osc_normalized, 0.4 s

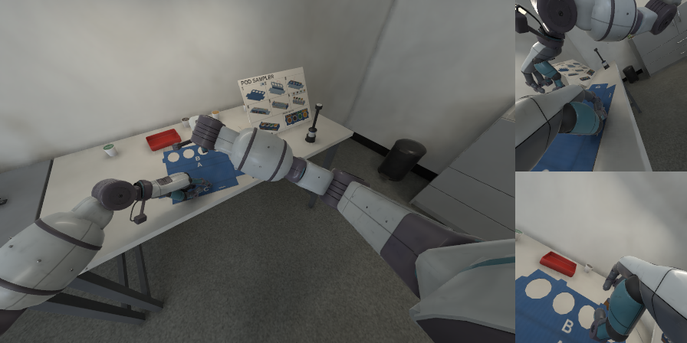R 876 -50 115, 43 -1 -90, 90 -1 43, 26, tips 24 26 134, 25 91 135, 9 54 92. L 699 42 -9, 14 -30 -94, -38 86 -33, 0, tips 44 -95 117, 40 -130 152, 7 -50 80. Base. Head -23 45. Camera 225 -32 538, 65 -27 -71, -39 -92 0

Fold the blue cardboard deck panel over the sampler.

[0.094, -0.089, -0.150, 0.005, 0.428, -0.001, 0.53, 0.001, -0.005, -0.007, 0.000, 0.000, 0.000, 0.000, -0.002, 0.008, -0.003, 0.000, 0.005, 0.000, 0.000, 0.000, 1.00, 0.000, 0.000, 0.000, -0.001, -0.024, -0.005, 0.000, 0.000, 0.000, 0.000, 0.000, 0.000, 0.000, 0.000]
